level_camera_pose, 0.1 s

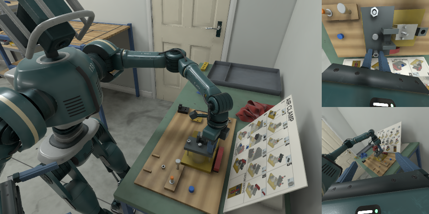R -236 393 231, 84 7 53, 49 30 -82, 110. L 179 573 504, 0 100 0, 63 0 78, 19. Base. Camera 1542, -2 60 80, 100 3 0
R441598308584507553549530418110 L545643376500600500563500578019 B500500500

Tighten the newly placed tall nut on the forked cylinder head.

L545643376500600500520500598019
